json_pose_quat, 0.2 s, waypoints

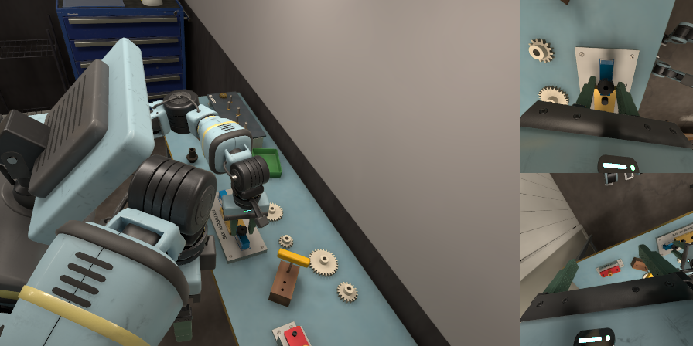R 377 -210 308, 0 0 -100, 0 100 0, 110. L 530 81 59, 0 0 -100, -100 -3 0, 37. Base. Camera 390 -459 777, 22 71 -67, 98 -19 11
{"right": {"position": [0.377, -0.210, 0.308], "rotation": [0.000, 0.000, 1.000, 0.000], "gripper": 0.110}, "left": {"position": [0.530, 0.081, 0.059], "rotation": [0.001, 0.719, -0.695, -0.001], "gripper": 0.037}, "base": [0.000, 0.000, 0.000]}

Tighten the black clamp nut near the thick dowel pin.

{"right": {"position": [0.377, -0.210, 0.309]}, "left": {"position": [0.531, 0.080, 0.058], "rotation": [0.001, 0.861, -0.508, -0.001]}, "base": [-0.001, 0.000, 0.000]}
